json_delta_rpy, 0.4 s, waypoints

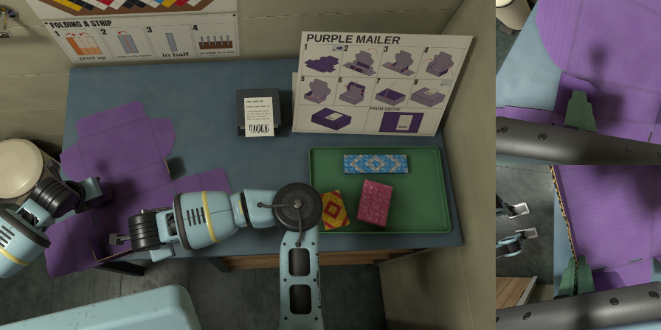R 455 -76 877, 8 1 -100, 100 2 8, 2. L 640 68 852, 26 -16 -95, 1 -99 17, 0. Base. Camera 243 -239 1945, 29 -9 -95, -33 -95 -1

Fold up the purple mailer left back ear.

{"right": {"position": {"x": 1.2, "y": -0.3, "z": -14.0}, "rotation": {"roll": -0.2, "pitch": 0.2, "yaw": 0.6}, "grip": 0.00}, "left": {"position": {"x": 1.1, "y": -2.4, "z": -3.2}, "rotation": {"roll": 3.6, "pitch": 0.2, "yaw": 0.1}}, "base": {"forward": 0.0, "left": 0.1, "turn_left": 0.0}}
